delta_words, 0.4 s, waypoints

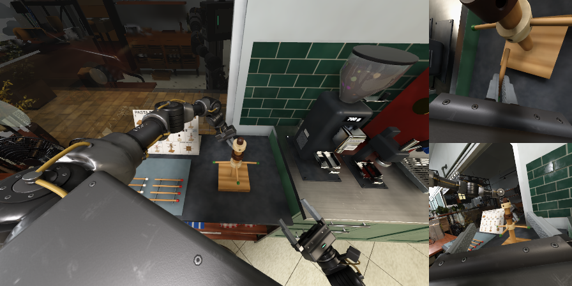R 267 518 145, -52 -24 82, 85 0 53, 110. L 115 637 538, 55 79 -27, -82 57 1, 9. Base. Camera 1610, 0 75 66, 100 0 0

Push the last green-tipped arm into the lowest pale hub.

R right 0 L right 1 near 6 tipaway 0 close 9 B500500500
